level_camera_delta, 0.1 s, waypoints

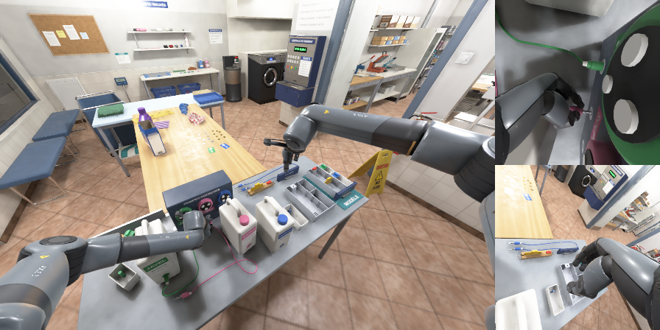R 158 419 514, 1 100 0, 28 0 96, 34, tips 17 22 124, 26 72 124, 6 72 124, -13 40 67. L -198 753 467, 16 50 85, 8 -87 49, 0, tips 7 -39 121, 24 -54 123, 6 -45 63, -14 -43 57. Base. Camera 1687, 0 63 77, 100 0 0

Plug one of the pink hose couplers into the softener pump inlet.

R499500501500500500499t500499499i500500500m500500500r500501498 L498500510501501500500t514471486i498529482m500501501r500500500 B500500500
